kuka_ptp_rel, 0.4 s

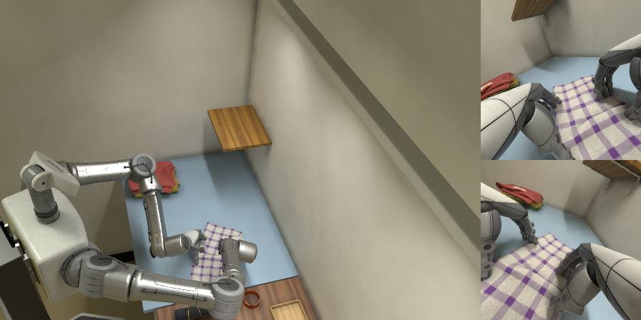R joints 67 61 -88 99 98 -25 -4, 644 -197 818, -15 17 -97, 66 75 3, 45, tips 14 21 134, 25 82 135, 6 82 135, -11 84 131. L joints 82 9 -104 100 46 -98 167, 565 -108 821, 24 -13 -96, -71 -70 -8, 102, tips 9 8 134, 25 -111 135, 7 -110 135, -12 -111 132. Torso joints 716. Base. Camera -132 -1042 2435, 50 54 -68, 77 -63 7

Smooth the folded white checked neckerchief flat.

R: PTP_REL {A1 -0.08, A2 -0.64, A3 0.53, A4 -0.84, A5 0.88, A6 -0.62, A7 -1.27}
R: GRIP(59.1)
R: SET_thumb({thumb_x -0.5, thumb_y -4.5, thumb_z -0.3})
R: SET_index({index_x 0.0, index_y 2.1, index_z 0.0})
R: SET_middle({middle_x 0.0, middle_y 3.2, middle_z -0.5})
R: SET_ring({ring_x 0.1, ring_y 2.5, ring_z 0.1})
L: PTP_REL {A1 0.00, A2 -0.02, A3 0.00, A4 -0.06, A5 0.02, A6 0.03, A7 -0.04}
L: GRIP(102.1)
